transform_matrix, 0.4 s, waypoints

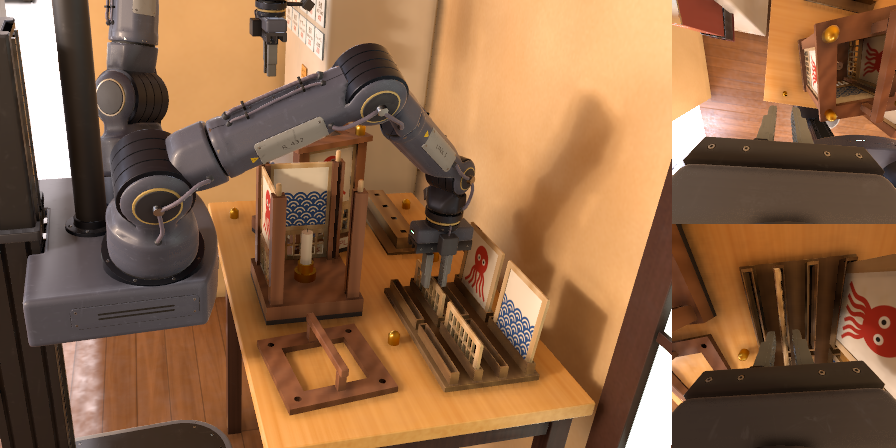R 582 -138 83, 0 0 -100, 100 -7 0, 24. L 382 384 364, 1 0 -100, 0 -100 0, 20. Base. Camera -10 -1144 756, 32 84 -44, 94 -32 6
right matrix: 0.074 0.997 -0.002 0.582 0.997 -0.074 -0.003 -0.138 -0.003 -0.002 -1.000 0.083; gripper: 0.024
left matrix: 1.000 0.000 0.006 0.382 0.000 -1.000 0.002 0.384 0.006 -0.002 -1.000 0.364; gripper: 0.020
base: 0.000 0.000 0.000

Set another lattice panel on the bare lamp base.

right matrix: 0.075 0.997 -0.002 0.582 0.997 -0.075 -0.003 -0.139 -0.003 -0.002 -1.000 0.083; gripper: 0.000
left matrix: 1.000 0.000 0.006 0.382 0.000 -1.000 0.001 0.384 0.006 -0.001 -1.000 0.364
